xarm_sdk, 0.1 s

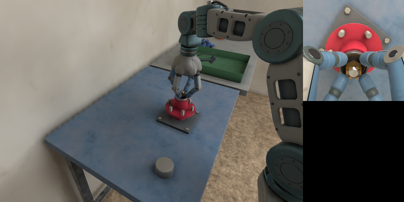R 506 -315 141, 0 0 -100, -1 100 0, 32, tips 0 -26 157, 26 0 157, 0 26 157, -26 0 157. Base. Camera 212 233 534, 52 -62 -59, -76 -65 2
arm.set_servo_cartesian([505.5, -314.8, 140.6, -179.9, -0.1, -179.3])
arm.set_gripper_position(172)
arm.move_thumb(0.0, -25.9, 157.1)
arm.move_index(26.3, 0.0, 157.0)
arm.move_middle(0.0, 25.6, 156.8)
arm.move_ring(-26.0, 0.0, 157.2)
base.move(0.0, 0.0, 0.0)

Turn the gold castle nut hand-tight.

arm.set_servo_cartesian([505.5, -314.3, 140.9, -179.6, -0.1, -179.6])
arm.set_gripper_position(173)
arm.move_index(25.5, 0.0, 156.9)
arm.move_middle(0.0, 25.7, 156.7)
arm.move_ring(-26.1, 0.0, 157.1)
